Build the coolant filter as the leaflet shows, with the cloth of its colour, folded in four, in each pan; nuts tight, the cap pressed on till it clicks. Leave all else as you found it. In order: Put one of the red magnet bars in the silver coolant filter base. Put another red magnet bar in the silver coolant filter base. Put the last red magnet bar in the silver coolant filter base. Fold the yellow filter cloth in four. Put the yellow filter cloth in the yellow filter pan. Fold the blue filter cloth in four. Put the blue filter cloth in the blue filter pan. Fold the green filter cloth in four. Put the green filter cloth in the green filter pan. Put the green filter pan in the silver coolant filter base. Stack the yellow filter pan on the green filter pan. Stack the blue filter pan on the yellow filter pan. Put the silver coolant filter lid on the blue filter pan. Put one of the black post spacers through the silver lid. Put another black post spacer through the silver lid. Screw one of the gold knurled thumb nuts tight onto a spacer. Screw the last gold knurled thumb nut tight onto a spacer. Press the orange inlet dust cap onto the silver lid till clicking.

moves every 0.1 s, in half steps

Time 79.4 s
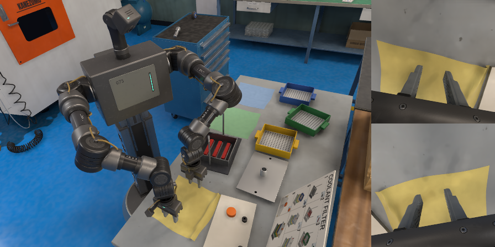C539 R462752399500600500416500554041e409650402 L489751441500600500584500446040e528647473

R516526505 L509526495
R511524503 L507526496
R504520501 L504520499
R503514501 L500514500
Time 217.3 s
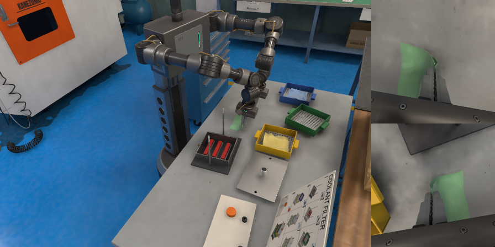C539 R560749539488599506413487548002e514646527 L584749582488599507587514452002e611647626

R517520488501500502500e511534522 L516518491501500502500e494514494
R518520490501500504500e512534532 L516520491501500504500
R518518490501500504500e514532537 L518520490
R516520491 L518518490501498502500
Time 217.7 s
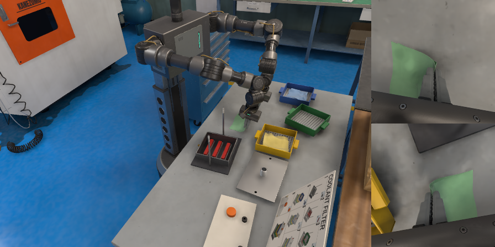C539 R563753537486599507414484548002e517654533 L587753580486599507586516452002e610650625

R515518489501500502500 L518518490501498502500
R515520489501500502500 L516520491503500501500
R516516491501500502500 L516516491503500501500
R513512496 L511510494
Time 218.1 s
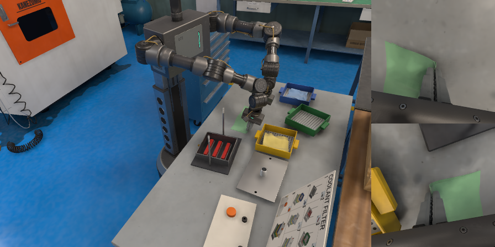C539 R567756535485598508414483548002e520660542 L591756578485598509586517453002e609652622

hold
hold
L500500500
hold
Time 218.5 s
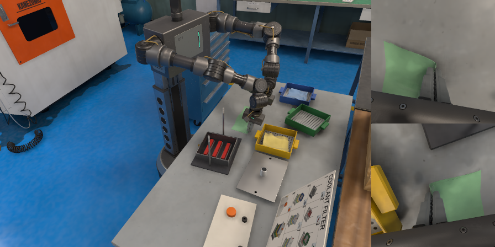C539 R567757535485599508414483548002e521662545 L591757578485598508586517453002e609653622

hold
hold
hold
L499500503
hold
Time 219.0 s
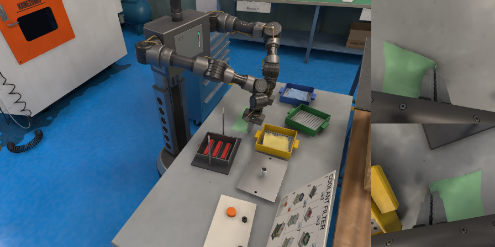C539 R567757535485599508414483548002e521662545 L591757578485598508586517453002e609653622

hold
R499498498500500500510 L500498500500500500511
R499498498500500500523 L500498500500500500523
hold
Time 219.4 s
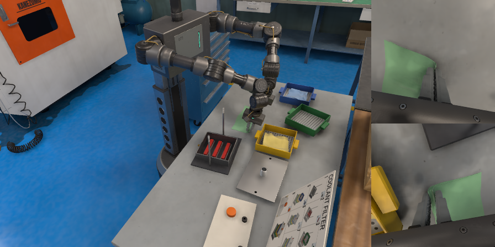C539 R567757535485599508414483548018e521661544 L591757578485598508586517453006e609653622

R499498503 L500498500
hold
R500498500
hold
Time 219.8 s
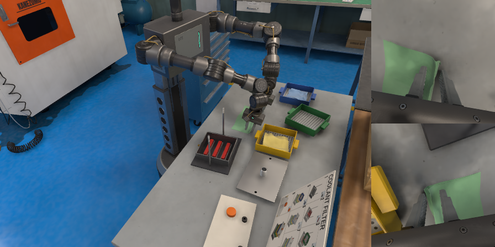C539 R567756535485599508414483548025e521661544 L591756578485598508586517453025e609652622

hold
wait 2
R502484499500500500507 L504480499500500500507
R504466499500500500510 L507464496500500500510
R503450497 L509454495500502500500
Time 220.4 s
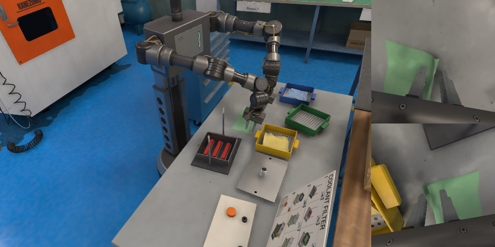C539 R568753535485599508414483548030e521658543 L592753578485599508586517453027e609650623

R499440498 L503458497500504500500
R492426501499500496500 L496458499496510495500
R485416505495500491500 L487462504491518492500
R479410507494500487500 L481466506490528489500
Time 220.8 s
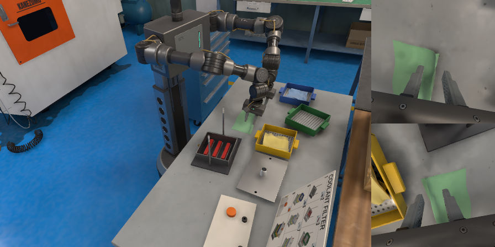C539 R567741535487599507413485548035e517645532 L592745578487599507584515448035e610644625

R475412508493500485500 L477472507490532489500
R475422508493500485500 L477480505490536489500e497474499
R475430506494500487500 L478486503493536490500e496474493
R475438502496500493500 L480492498495538491500
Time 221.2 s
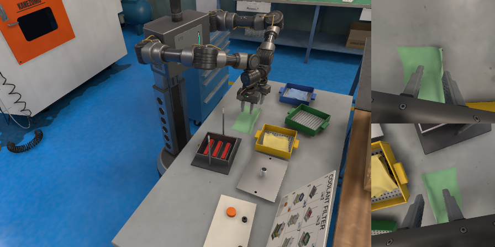C539 R561722536498600501412498548035e508630519 L587740579498600501568503427035e610638625

R474440498e470444480 L483494493496538495500
R475444493500500500500e472446486 L486498490497540499500
R477446493 L487498487500540500500
R478450490 L486500488500538500500
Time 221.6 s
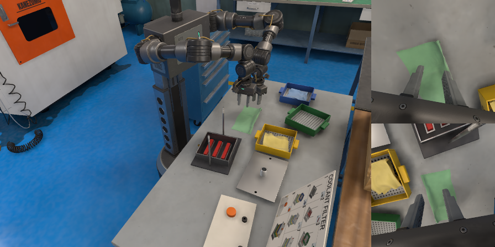C539 R557710535500600500412500548035e502620516 L584739577500600500545500410035e609636622

R477452488e474456490 L485500486500538500500
R476456485e472452492 L485500486500538500500
R474460483e470456491 L484500484500538500500
R470462480 L482500485500540500500
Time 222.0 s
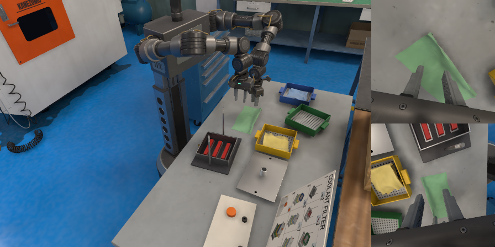C539 R552701532500600500412500548035e496611513 L581739574500600500518500402035e606635618

R469464481 L482500483500540500500
R465468476 L482500483500538500500
R455472470 L479500481500538500503
R438476459500504500500 L479500480500538500500
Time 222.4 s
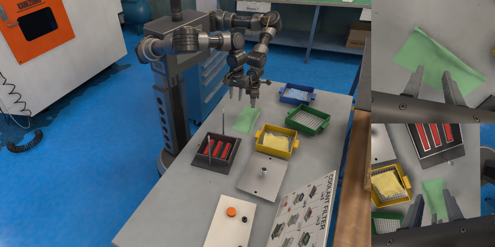C539 R545695528500600500412500548035e488605509 L578739571500600500493500400035e603635613

R423480449500508500505 L476502478500536500508e479490473
R412484442500512500500 L477502480500532500500
R406488438500516500508e406488455 L479502481500528500506
R403492435500520500500e400476465 L483504487500522500500
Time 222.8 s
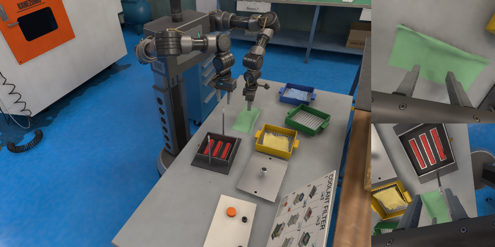C539 R527690515500600500417501555043e470603499 L572740566500600500466500406049e599634608

R406494438501522502504e400480471 L484508488500518500506
R410494443501522502500e406492476 L486506490500516500500
R417494445500520500500 L488504489500514500504
R428498452500516500500 L489504491500510500500
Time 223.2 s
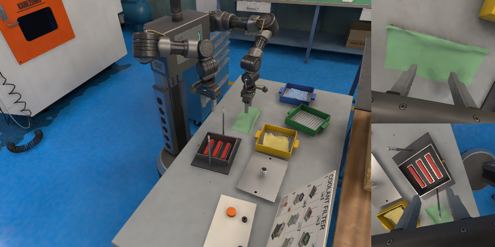C539 R508689503501600500426500567047e450601493 L570741564500600500455501411059e596634605

R441500460501514502503 L489504493500508500500
R460500473501510502500 L494502496
R476498483498506501500 L497502499498502501500
R489498493
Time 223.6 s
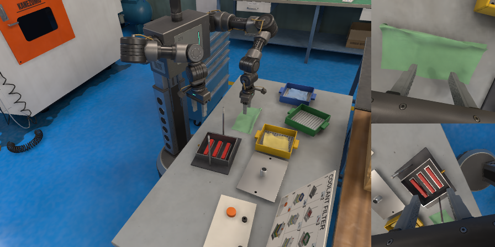C539 R498689496500600500431500573050e440603491 L568742563500600500452500412059e595635603

hold
R500500500
hold
L500502500
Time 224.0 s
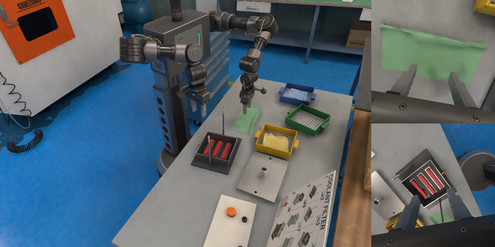C539 R498689496500600500432500573050e439602491 L568742563500600500452500412059e595635603

L501512502
L502526506
L502536508
L504538507
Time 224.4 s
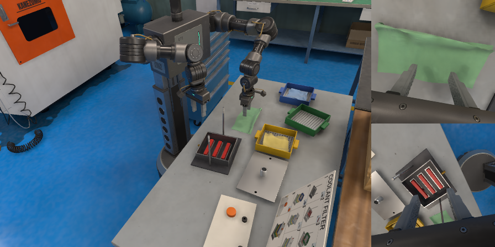C539 R498689496500600500431500573050e439602491 L568747564500600500452500412059e595638603

L504538505
L501536504e503536501
L499530503e503536501
L501526502e503536503
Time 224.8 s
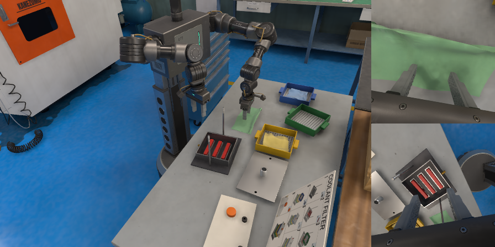C539 R498689496500600500431500573050e439602491 L568754564500600500452500412059e596645604

L500520500
L500512500
L498510501
L500510500
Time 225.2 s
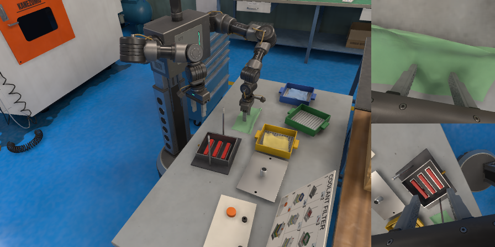C539 R498689496500600500431500573050e439602491 L568757564500600500452500412059e596649604

L500510500
L500510500
hold
L500502500
hold
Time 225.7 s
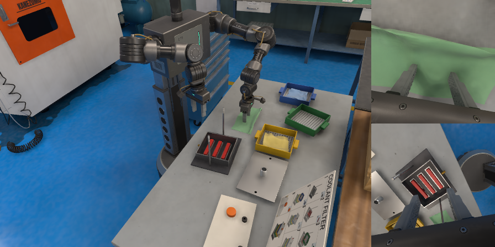C539 R498689496500600500431500573050e439602491 L569759564500600500452500412059e595651604

hold
L502502499500500500494
L502502499500500500490
L502502499500500500490
L502502499500500500490
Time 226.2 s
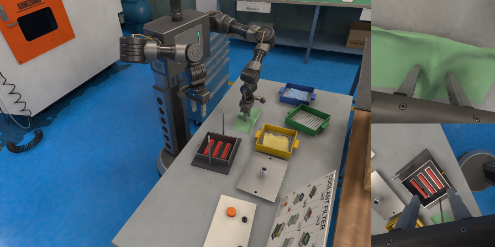C539 R498689496500600500431500573050e439602491 L569759564500600500452500412047e595651604

hold
L502502499500500500494
L504502499
L504502499500500500493
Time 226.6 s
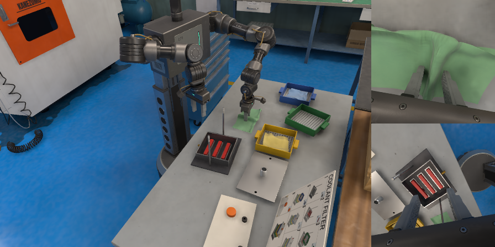C539 R498689496500600500431500573050e439602491 L569759564500600500452500412033e595651604

hold
L502502499500500500493
L504502499
L504502499500500500493
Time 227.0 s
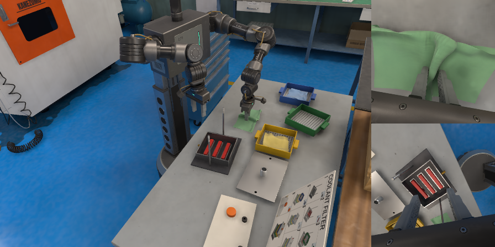C539 R498689496500600500431500573050e439602491 L570759564500600500452500412019e595651604

hold
L502502499500500500494
L504502499500500500494
hold
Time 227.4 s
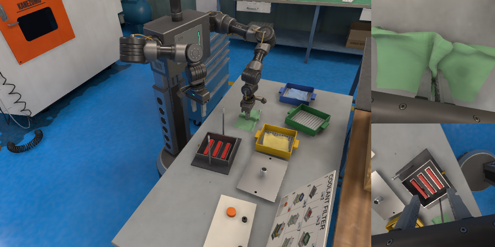C539 R498689496500600500431500573050e439602491 L570759563500600500452500412008e596651604

hold
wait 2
L502492499
L502482499
L500474500
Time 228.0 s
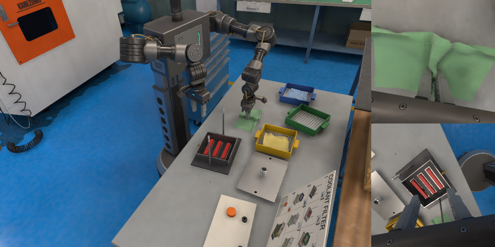C539 R498689496500600500431500573050e439602491 L570757563500600500452500412008e596649604

L501474502
L500474500
L500476500
L500476500
